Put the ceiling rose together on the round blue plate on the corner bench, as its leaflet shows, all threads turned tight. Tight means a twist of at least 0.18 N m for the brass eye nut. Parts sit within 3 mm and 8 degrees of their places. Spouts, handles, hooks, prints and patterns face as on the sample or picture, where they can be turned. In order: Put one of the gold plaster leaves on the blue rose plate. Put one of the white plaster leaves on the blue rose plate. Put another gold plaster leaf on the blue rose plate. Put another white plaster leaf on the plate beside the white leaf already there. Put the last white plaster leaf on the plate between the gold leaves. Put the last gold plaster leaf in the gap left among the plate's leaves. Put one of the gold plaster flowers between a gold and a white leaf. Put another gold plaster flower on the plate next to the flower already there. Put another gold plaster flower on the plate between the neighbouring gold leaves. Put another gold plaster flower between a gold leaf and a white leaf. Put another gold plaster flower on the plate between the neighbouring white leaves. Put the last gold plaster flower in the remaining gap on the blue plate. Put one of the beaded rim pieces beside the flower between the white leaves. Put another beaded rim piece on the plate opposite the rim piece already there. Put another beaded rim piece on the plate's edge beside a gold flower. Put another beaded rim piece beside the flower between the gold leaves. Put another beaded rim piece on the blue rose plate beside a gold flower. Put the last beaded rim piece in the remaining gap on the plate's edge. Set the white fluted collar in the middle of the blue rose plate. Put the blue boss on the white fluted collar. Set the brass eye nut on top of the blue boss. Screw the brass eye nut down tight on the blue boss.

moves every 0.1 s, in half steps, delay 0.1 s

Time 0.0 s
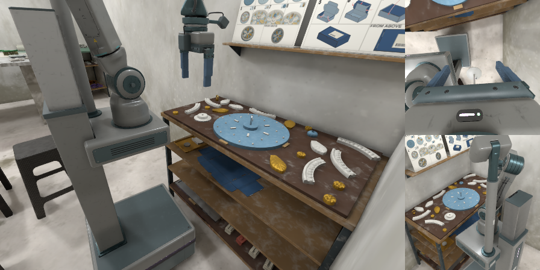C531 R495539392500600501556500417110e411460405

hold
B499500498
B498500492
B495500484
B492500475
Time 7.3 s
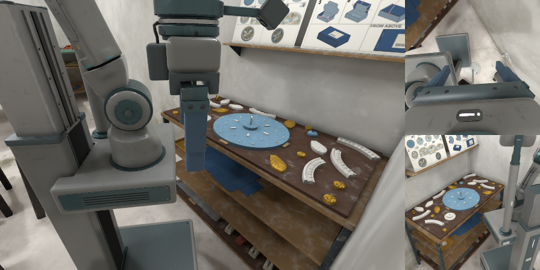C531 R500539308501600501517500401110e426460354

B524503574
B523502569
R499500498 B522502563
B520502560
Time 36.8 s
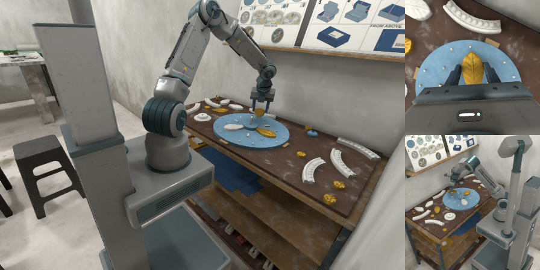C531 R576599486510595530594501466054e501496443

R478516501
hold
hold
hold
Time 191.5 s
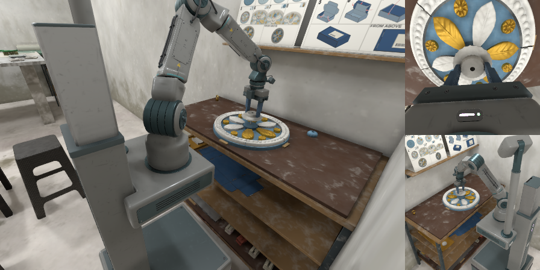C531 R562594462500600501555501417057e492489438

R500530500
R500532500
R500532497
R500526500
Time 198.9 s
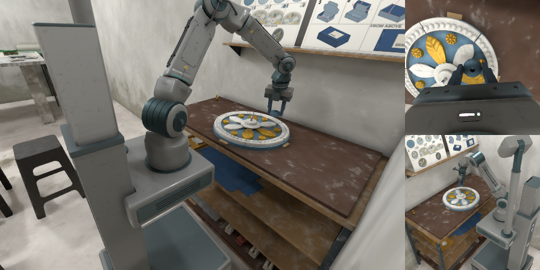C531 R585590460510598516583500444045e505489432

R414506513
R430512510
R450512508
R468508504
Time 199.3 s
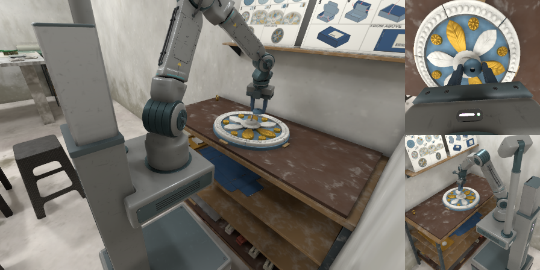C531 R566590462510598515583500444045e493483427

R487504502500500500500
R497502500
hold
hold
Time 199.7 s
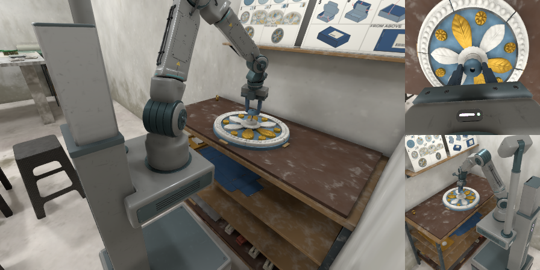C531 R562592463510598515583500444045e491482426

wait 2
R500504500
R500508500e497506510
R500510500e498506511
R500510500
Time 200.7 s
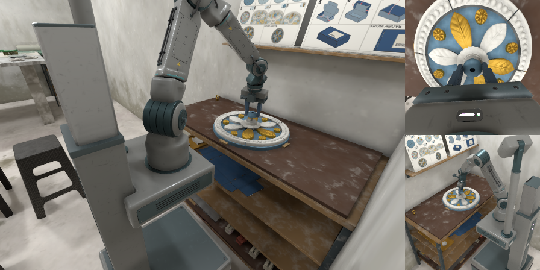C531 R562595463510598515583500444045e492483428

hold
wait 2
R500502500
R500506500
R500514500
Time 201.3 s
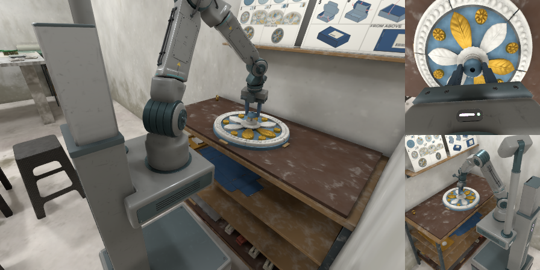C531 R562595463510598515583500444045e492484429

R500518500
R500520500
R500520500
R500516500
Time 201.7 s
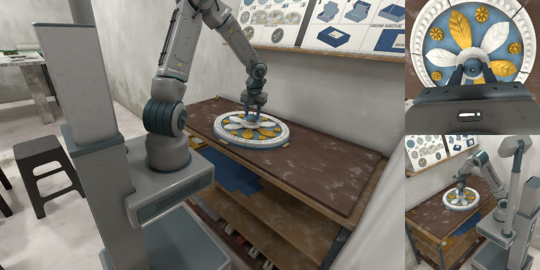C531 R562599463510598515583500444045e494485430

R500508500
R502504499
hold
hold
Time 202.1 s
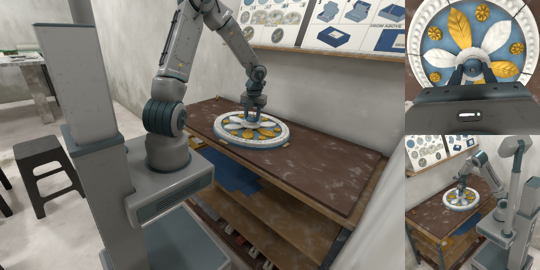C531 R562600463510598515583500444045e495485431

R500504500500500500510
R500504500500500500508
hold
hold
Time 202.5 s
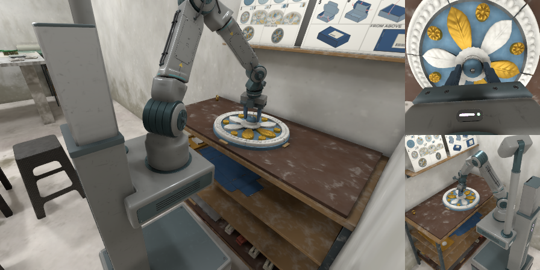C531 R562601463510598515583500444053e495486431

hold
R500500500
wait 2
R500496500
R500490500
R500480500
R500472503
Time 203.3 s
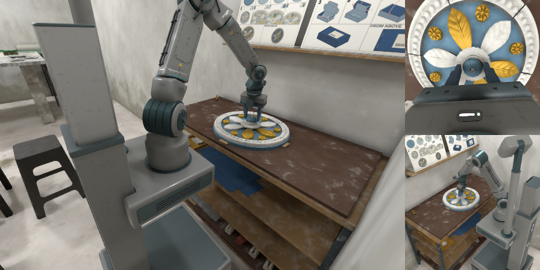C531 R562600463510598515583500444053e494485431

R497468512502496499500
R491468527503494498500
R483470551503488498500
R477474573505482496470
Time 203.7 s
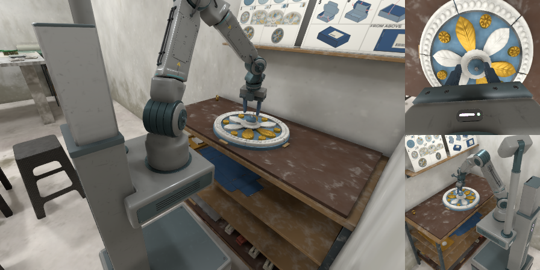C531 R561593467511598517585500447053e491483428

R472482589509478496500
R470486599512476496500e490508520
R470492603510476497500
R469498604509476496500
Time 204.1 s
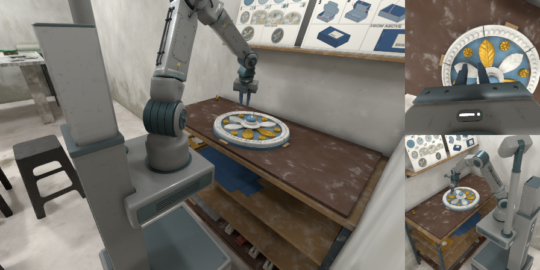C531 R555589487510596525592500462023e489484430

R468504603512474496500
R468508603513474498500
R469510604512476499500
R469512604512476499500
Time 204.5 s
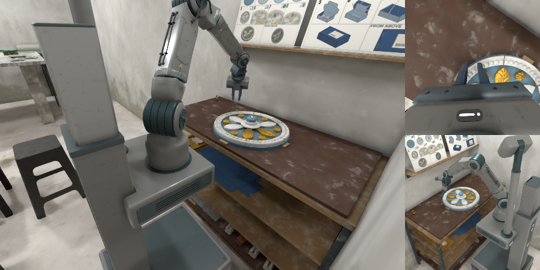C531 R548590509507594534598500480023e489488437

R468512603512474499500e510534543
R469512601512474499500e511538544
R466512604513474500500e516542543
R470512603513476500500
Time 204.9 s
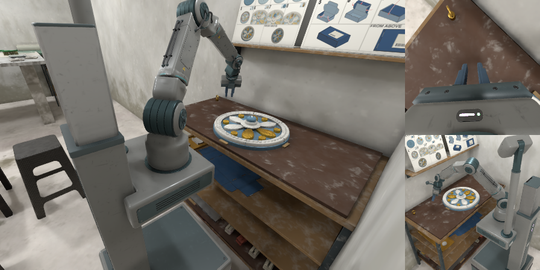C531 R540592532500591542600500499023e492495447

R470512603513476500500
R468512603511476502500
R469514601512476503500
R471516600512476503500
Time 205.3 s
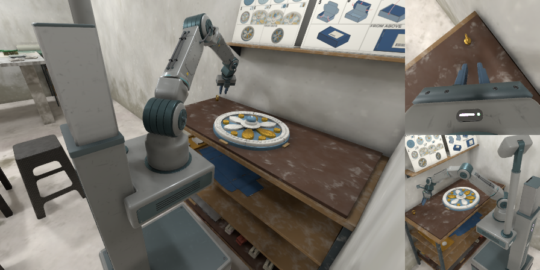C531 R533595555491587549598501517023e496507456

R475518589511478502500
R479518574510480503500
R486514551507486502500
R493510530504492502500
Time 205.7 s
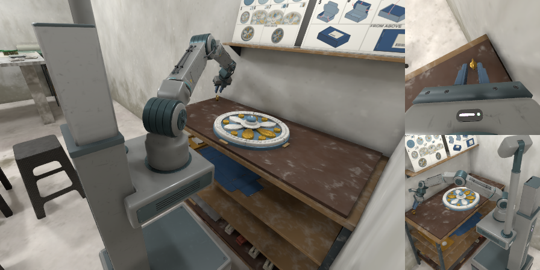C531 R528598572481583553594501533023e501522466

R495504514
hold
hold
R500500500
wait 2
R500504500
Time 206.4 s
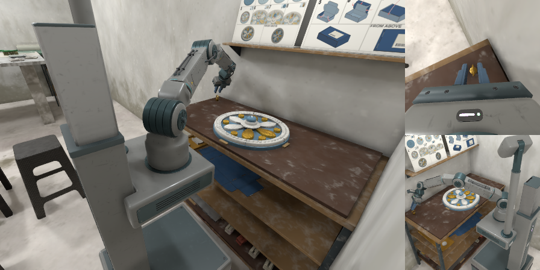C531 R527599575480582553594501535023e502528468

R500510500
R500518500500498500500
R500524500500496500500
R500528500500496500500
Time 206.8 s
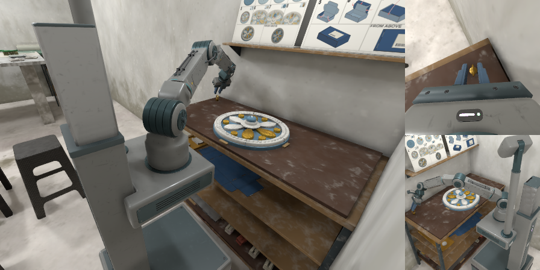C531 R527601575479582553594501535023e503529468

R502526499500496500500
R502520499e499512506
R502514499502498499500
hold
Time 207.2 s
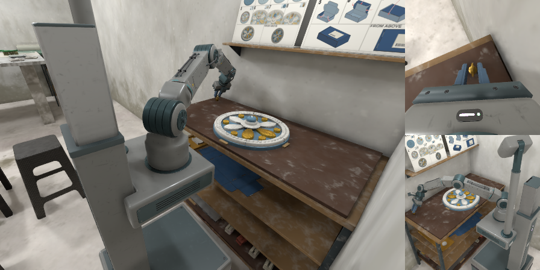C531 R528607575478582552592501538023e504532469

hold
hold
R500500500500500500477
hold
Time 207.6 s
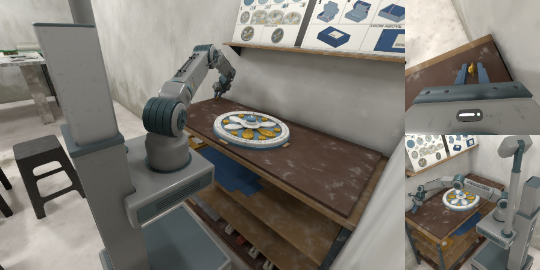C531 R527608575478582553592500539023e504532469

hold
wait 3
R500496500
R500490497
R503480490
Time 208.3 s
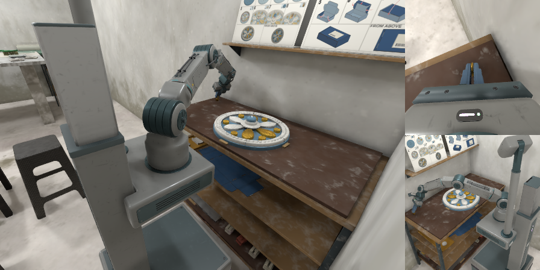C531 R527608575478582553592500539006e504532469

R507474477500498500500
R515470453500496500500
R521470429500494500500
R525470411498492501500
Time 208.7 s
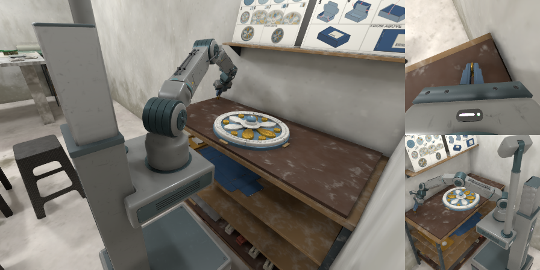C531 R529603570477582553592500540006e504525466

R529472403498492501500
R531472399500492500500e514434442
R530472397500490500500
R530472397498490501500
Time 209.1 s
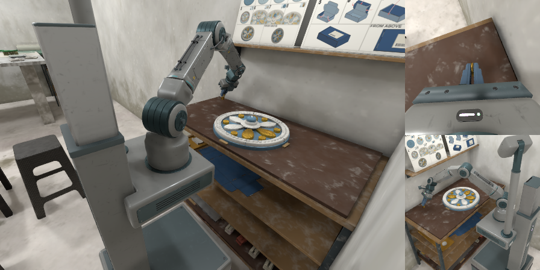C531 R535597550475582552589500545006e508509453

R531472399498492501500
R531472399500492500500
R531472399500492500500
R530472397498492501500
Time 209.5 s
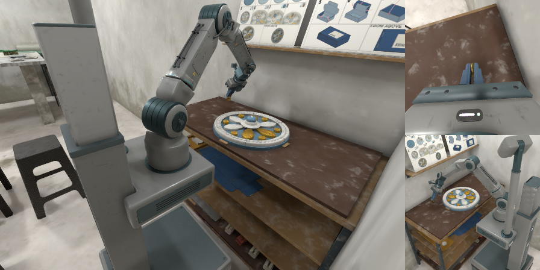C531 R542591528472582550586499550006e511498440

R531472399499490498500e498466448
R531474399499490498500e498470451
R530476397498492501500e501474452
R531480396498492501500e502478453
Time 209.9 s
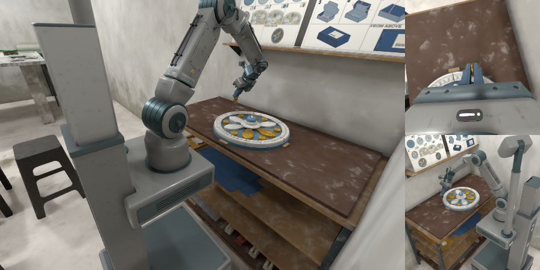C531 R548585506469582548583498556006e511490427

R532486397500492500500e504482456
R532496397500492500500
R530506397500490500500
R527512407500492500500
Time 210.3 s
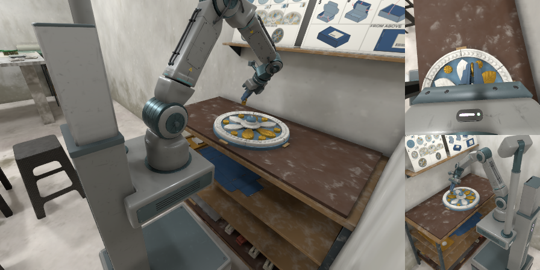C531 R555582483467582546580499560006e512486418

R524514419498494501500
R518514441498494501500
R512512463
R505508484
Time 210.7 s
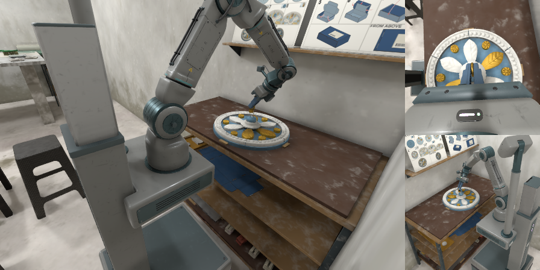C531 R560585466464582544576499565006e516486412

hold
hold
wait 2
R500500500
R500502500
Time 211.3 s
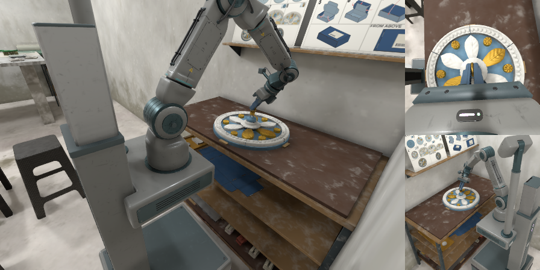C531 R561586464464582544576499565006e517486412

R500506500
R498510501
R498512501
R500512500
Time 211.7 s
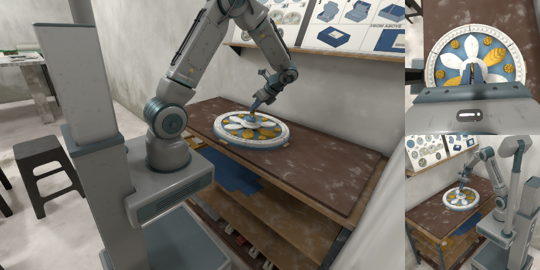C531 R561588464464582544576499565006e517487412

hold
R498506501
hold
hold
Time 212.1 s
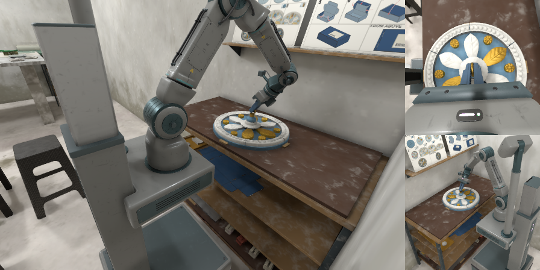C531 R561589464464582544576499565006e518487412

R500504500500500500524
hold
hold
hold
R500500500498500497500
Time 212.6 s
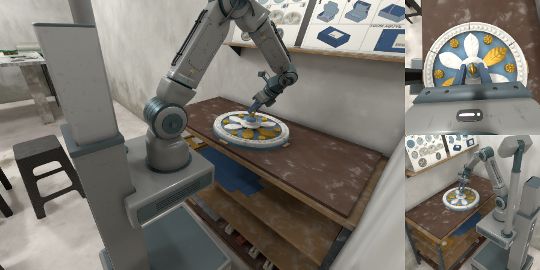C531 R561590464464582544576499565030e518487412

R500500500495500494500
R502498499490500490500
R503498498483500485500
R503500498477500480500
